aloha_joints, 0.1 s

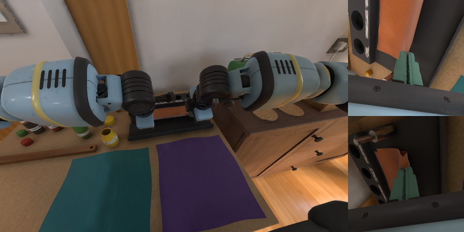R joints 141 41 -100 115 -111 76 -12, 586 -161 52, 51 1 -86, -86 -1 -51, 2. L joints 140 16 -98 101 70 -81 -3, 587 18 54, 50 0 -86, -86 1 -50, 2. Torso joints 225. Base. Head -11 43. Camera 250 -17 368, 72 -15 -68, -20 -98 0
[2.440, 0.288, -1.715, 1.768, 1.220, -1.410, -0.048, 0.02, 2.460, 0.708, -1.751, 2.001, -1.945, 1.326, -0.218, 0.02, 0.225, 0.000, 0.000, 0.000, -0.200, 0.747]

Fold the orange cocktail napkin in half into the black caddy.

[2.429, 0.294, -1.721, 1.817, 1.203, -1.422, -0.004, 0.00, 2.448, 0.722, -1.757, 2.051, -1.965, 1.335, -0.181, 0.00, 0.225, 0.000, 0.000, 0.000, -0.200, 0.747]
